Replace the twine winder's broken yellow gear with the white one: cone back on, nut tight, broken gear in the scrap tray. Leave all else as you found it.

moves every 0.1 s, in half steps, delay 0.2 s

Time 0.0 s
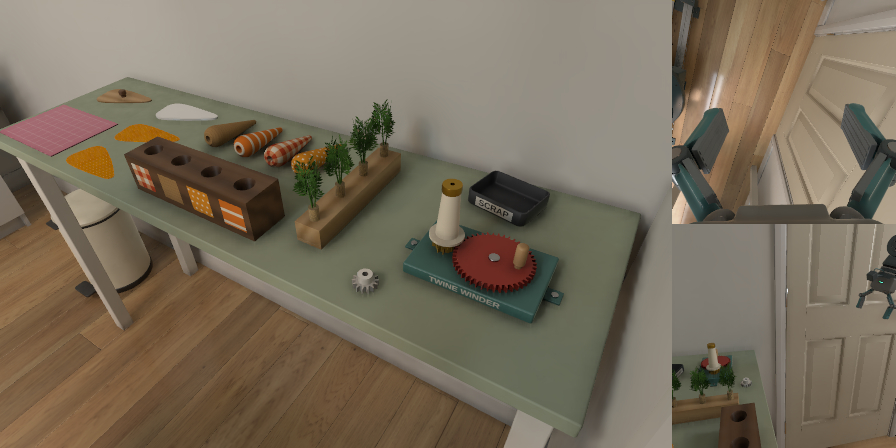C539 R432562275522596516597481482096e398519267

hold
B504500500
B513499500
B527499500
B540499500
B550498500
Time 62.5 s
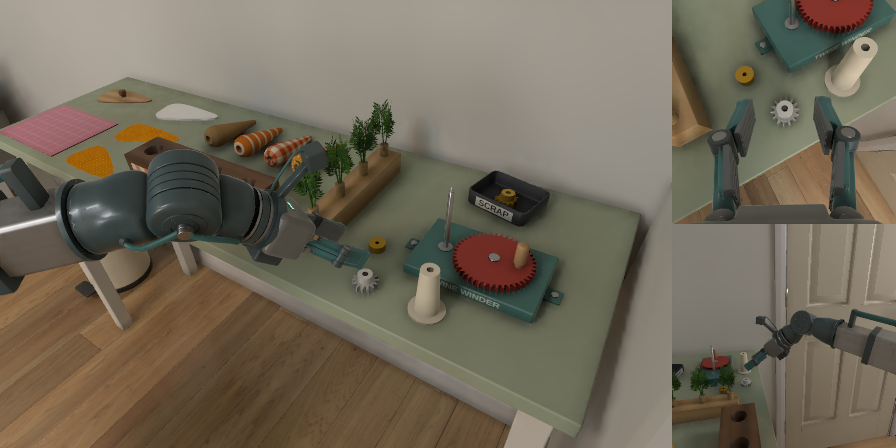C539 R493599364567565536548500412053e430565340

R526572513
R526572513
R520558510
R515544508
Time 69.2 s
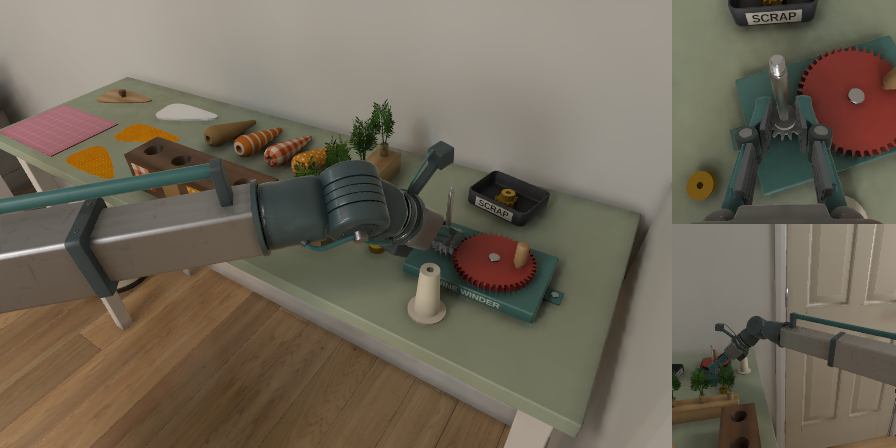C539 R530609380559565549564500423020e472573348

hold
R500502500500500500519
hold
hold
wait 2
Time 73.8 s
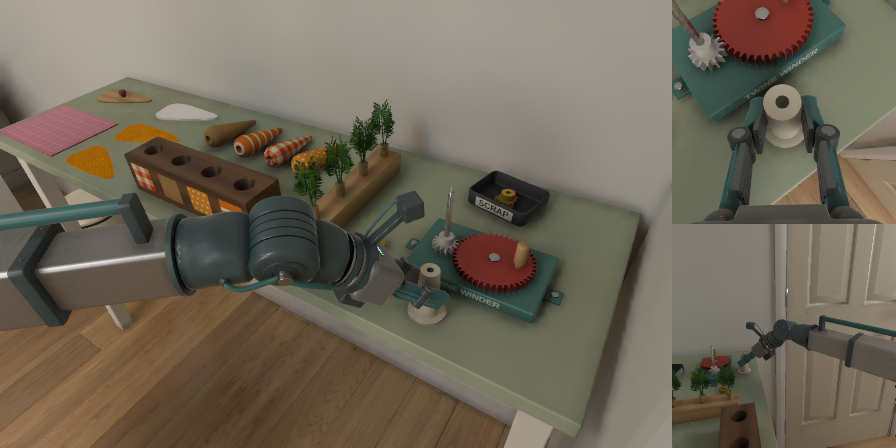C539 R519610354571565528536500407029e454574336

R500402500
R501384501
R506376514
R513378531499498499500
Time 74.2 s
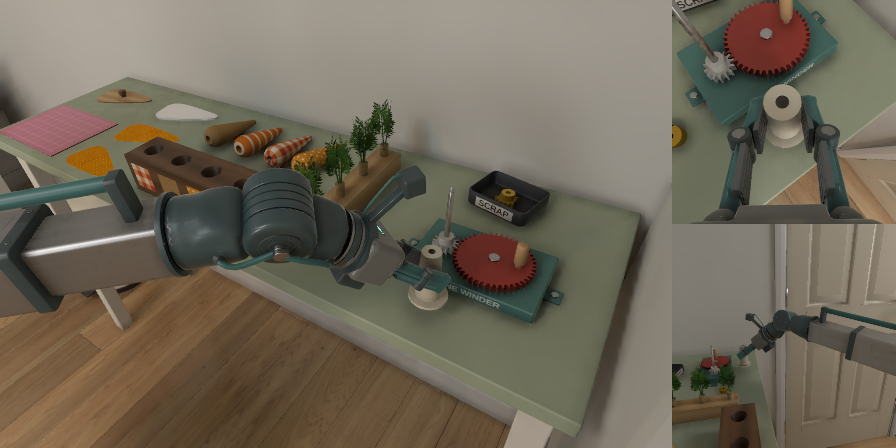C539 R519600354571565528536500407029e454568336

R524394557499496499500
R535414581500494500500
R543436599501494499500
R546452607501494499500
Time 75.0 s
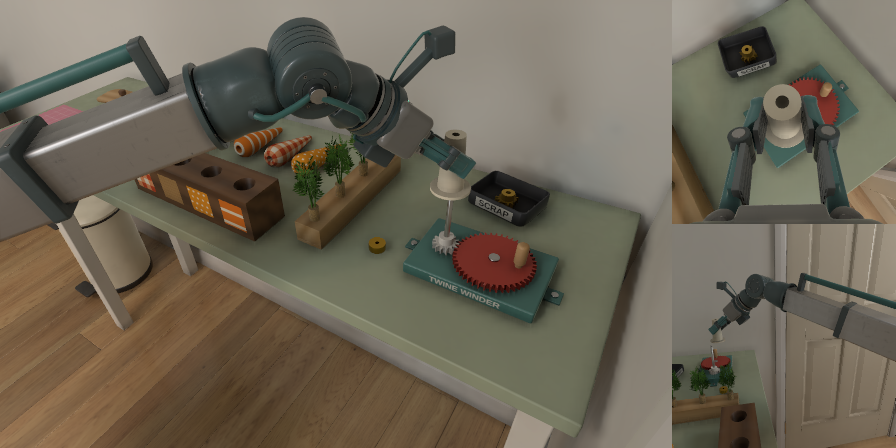C539 R528574376570565530540500408029e464543353

hold
hold
hold
R501510501
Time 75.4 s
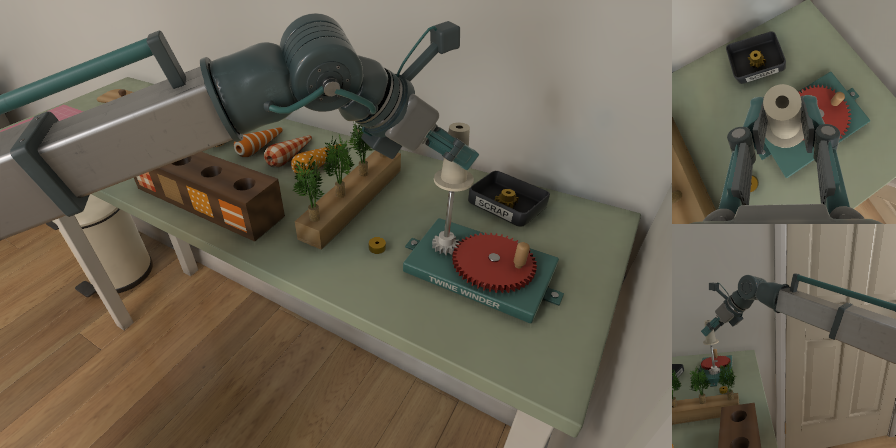C539 R530575380569565531541500409029e466543357

R500520503
R500528503
R499534501
R500542500
R500554500
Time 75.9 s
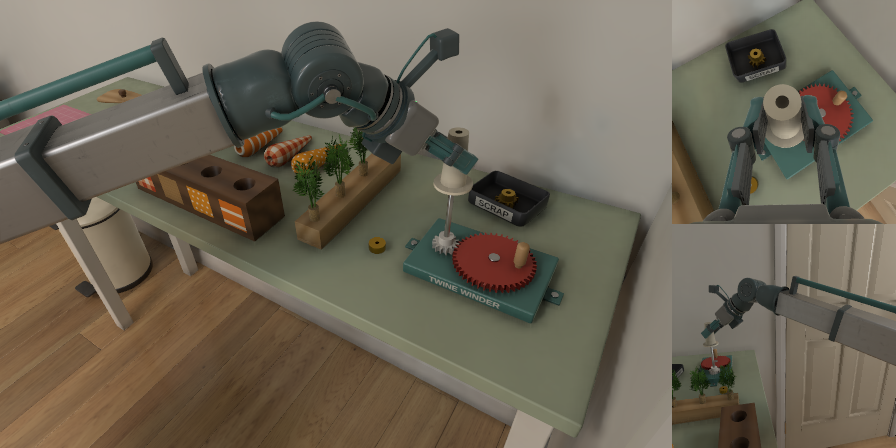C539 R530577380570565531541500409029e466546357

R500570500
R500580500
R500576500
R500562500
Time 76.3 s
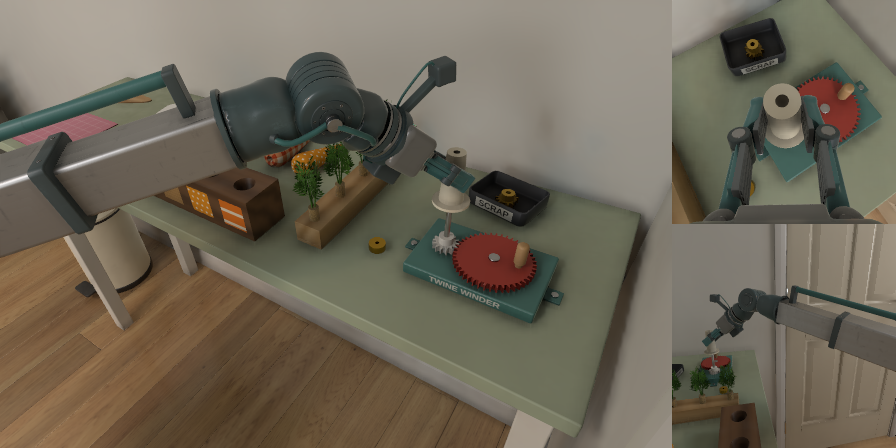C539 R530585380570565531541500409029e466553357

R500548500
R500536500
R500524500
hold
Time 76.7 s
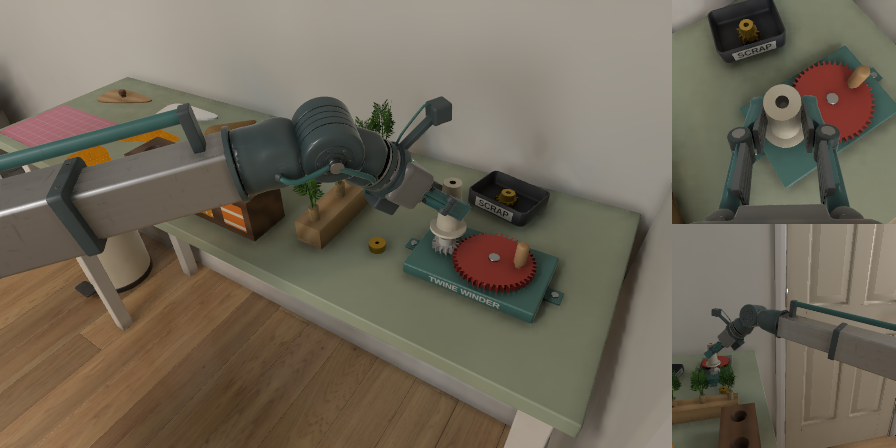C539 R530596380570565531541500409029e466562357

hold
hold
hold
hold
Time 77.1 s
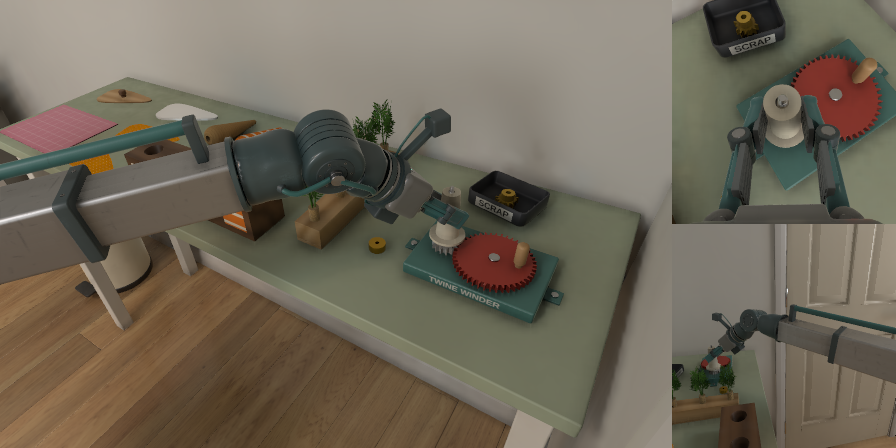C539 R530599380570565531541500409029e466565357

R500500500500500500520
hold
hold
hold
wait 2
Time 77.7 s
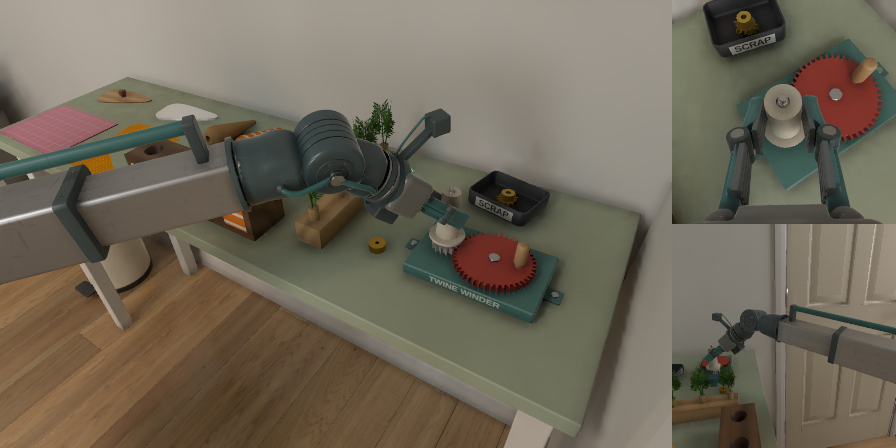C539 R530599380570565531541500409035e466565357

R487490496
R463470488500500503500
R443460483496498510500
R431462486490496523500
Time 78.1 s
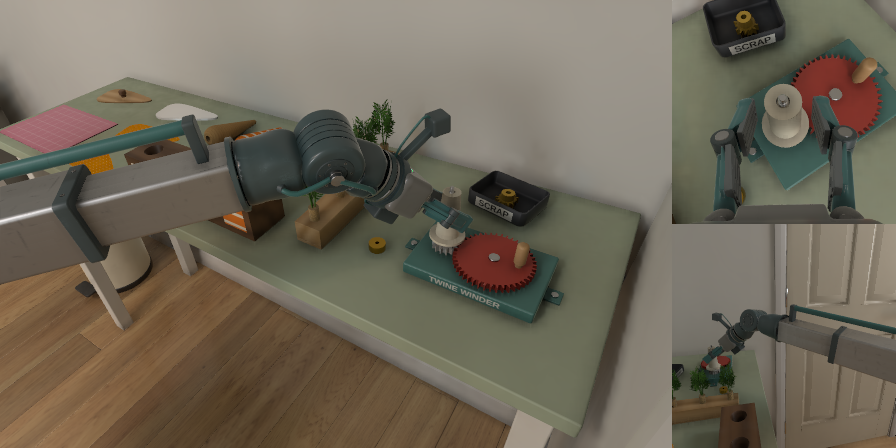C539 R530599380570565531541500409049e466565357

R438480497484496532503
R451500509481496539500
R463512517479494541504
R470520521479494543500
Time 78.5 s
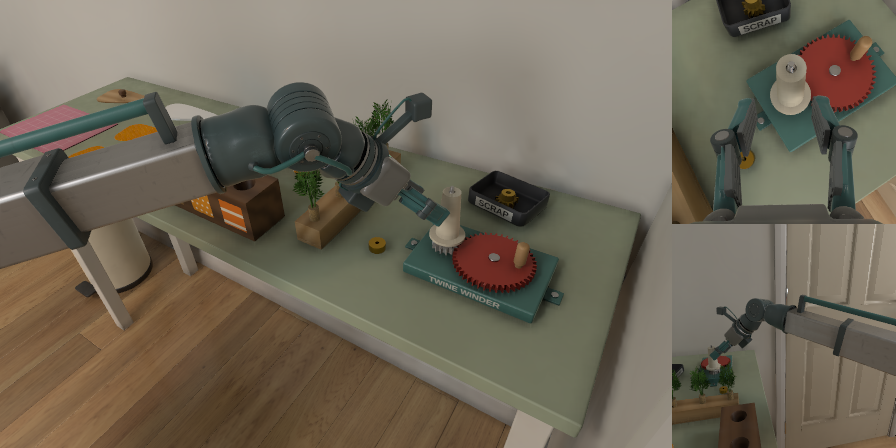C539 R520593378562572530543500410049e460556356

R473520521479494543500
R471522520478494542500
R471522520478494542503
R471522520478494542500
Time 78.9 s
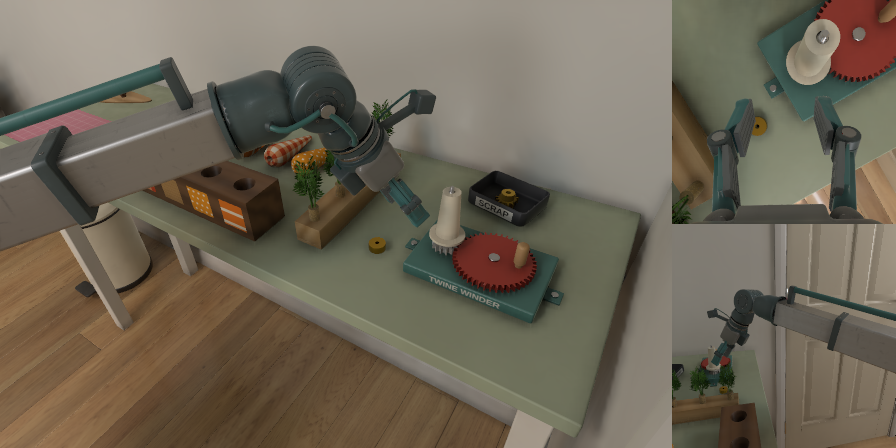C539 R514596381543588522546500411053e466551363

R473520521478494542500
R473520521479494541500
R474524520480494536500
R478532515483496531500
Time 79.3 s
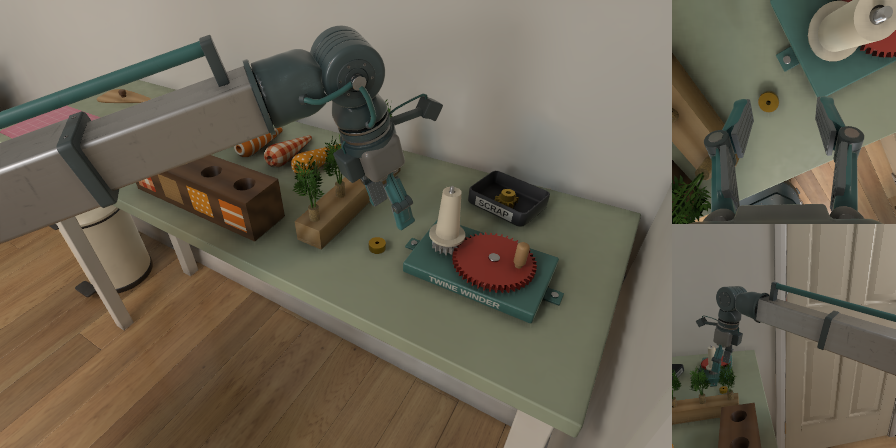C539 R509600384521597511549500413056e474549371

R486532509488496522500
R492522506492498512500
hold
R499504501
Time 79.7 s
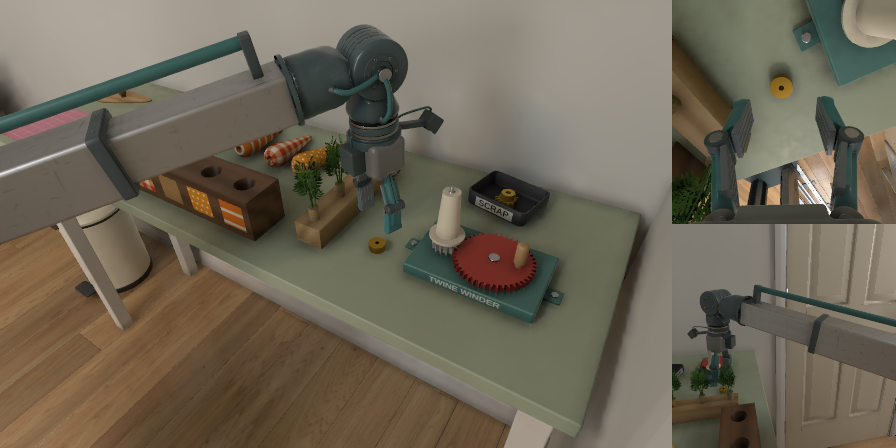C539 R506604387502600501551500414056e481551379

hold
hold
R500524500500500500489
R499546499500500500486
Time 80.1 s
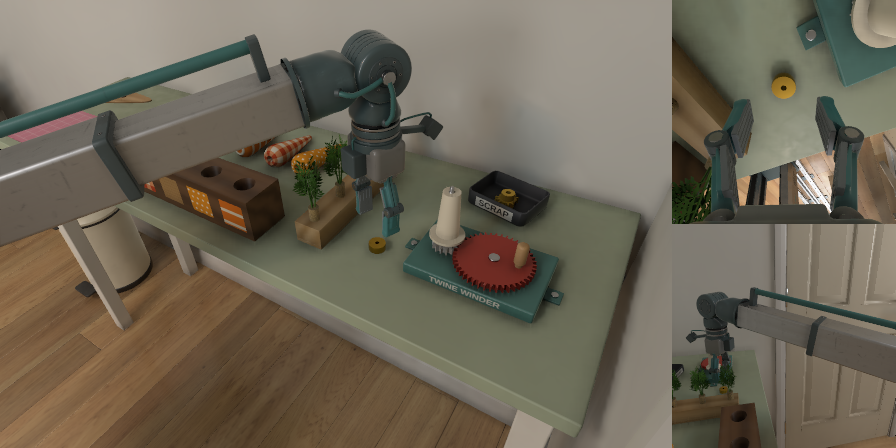C539 R505606387500600500552500414056e481552380

R499558499
R500554500
R500544500
R500536500
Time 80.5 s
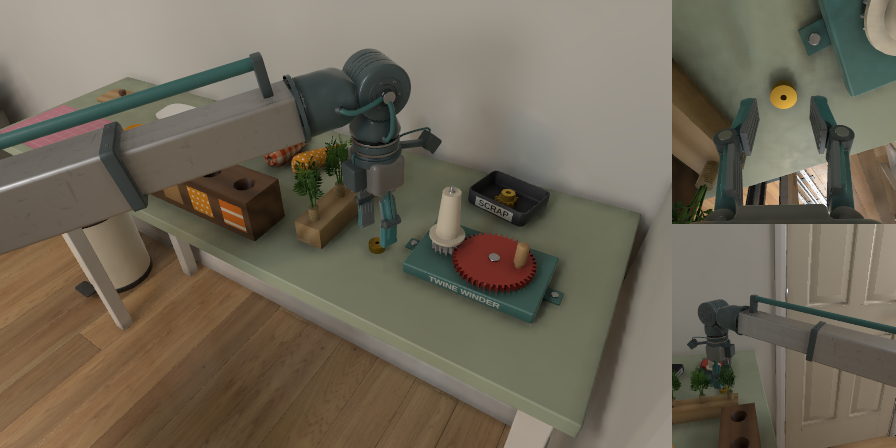C539 R505612387500600500552500414042e481557380

R500522500
hold
hold
R500502500500500500479
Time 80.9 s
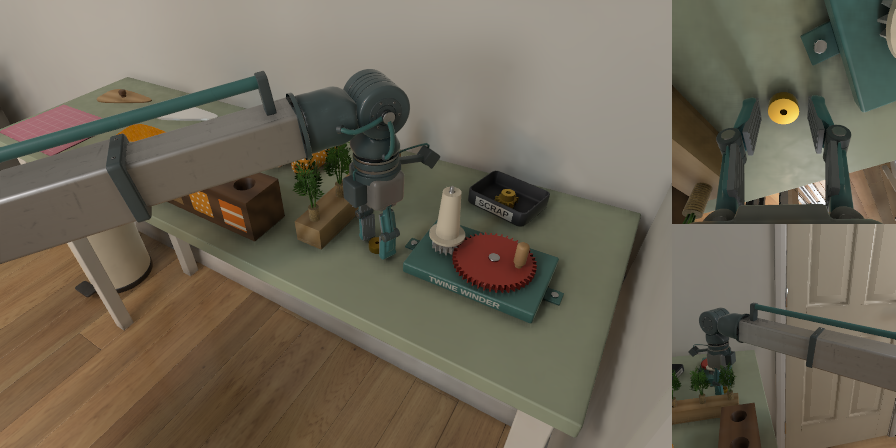C539 R505618387500600500552500414043e481563380

hold
hold
hold
hold
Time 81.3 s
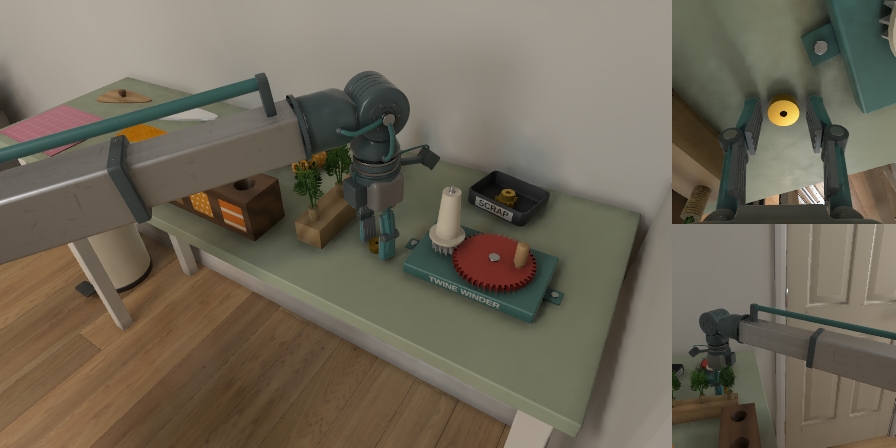C539 R505618387500600500552500414035e481563380

hold
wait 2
R500468500
R500436500
R501400499500494500500
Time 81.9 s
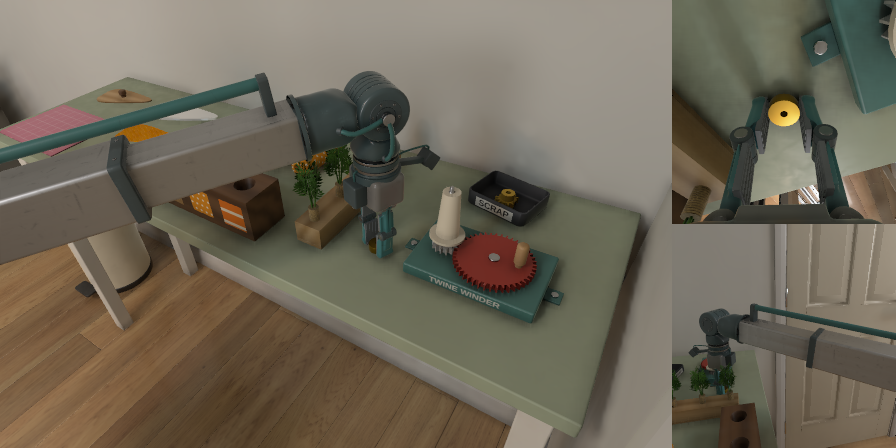C539 R505618387500600500552500414026e481563380

R504384498500484500500
R514386497500452500500
R522400493500420500500
R531426493500392500500
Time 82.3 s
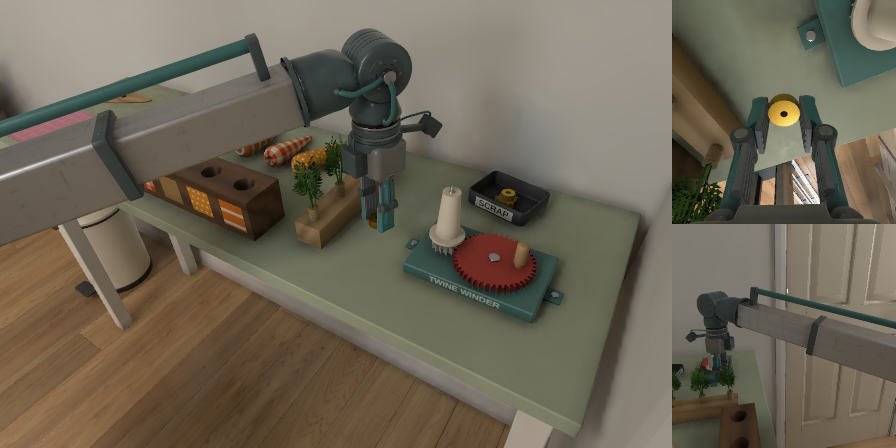C539 R505603387500600500556499417026e482552380

R534452490499378501500
R535468491499372501500
R536476490500370500500
R536476490500370500500
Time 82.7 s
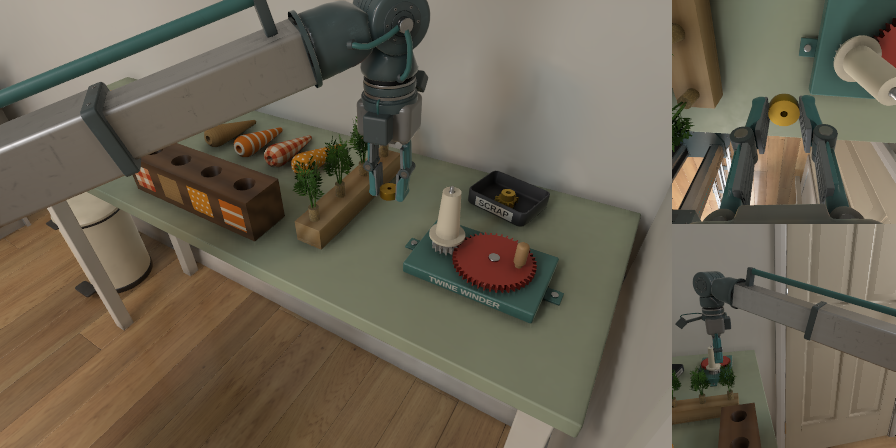C539 R510591386500600500593500462026e486540379

R536476490500370500500
R536476490500368500500
R535476491500368500500
R535476491500368500500
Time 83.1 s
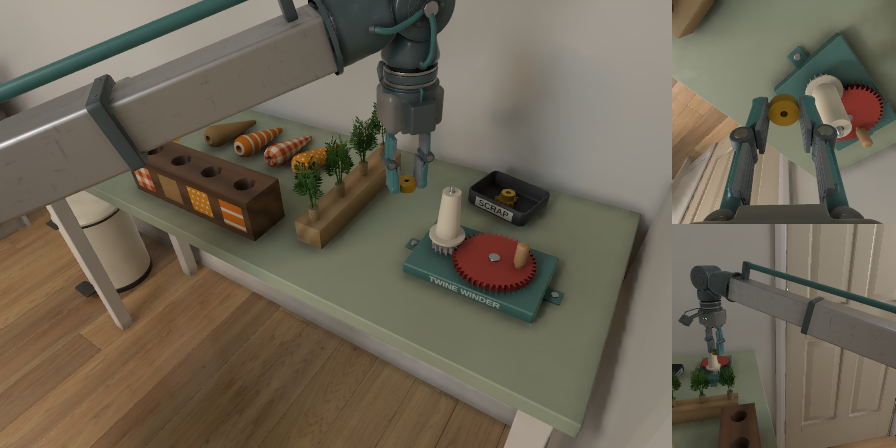C539 R516587384500600500594500534026e492536378

R535476491500368500500
R536476490500368500500
R536476490500370500500
R536476490500370500500
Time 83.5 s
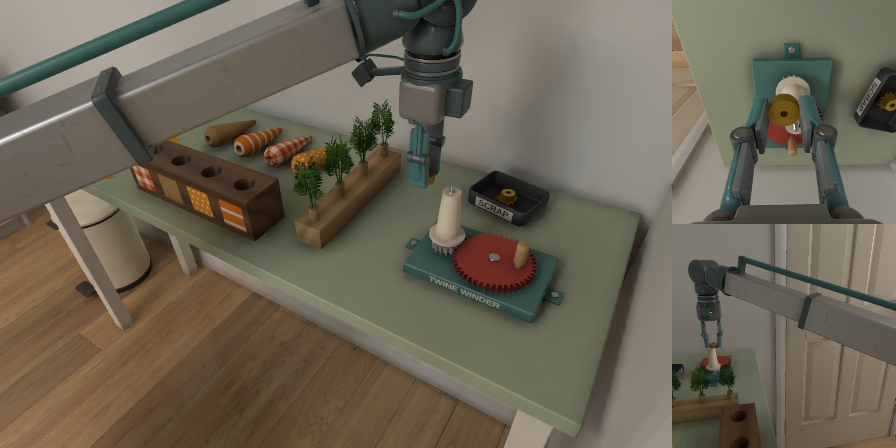C539 R522583383500600500546500589026e498532376

R535478491500372500500
R531480490500386500500
R525484493500406500500
R515490495499438499500
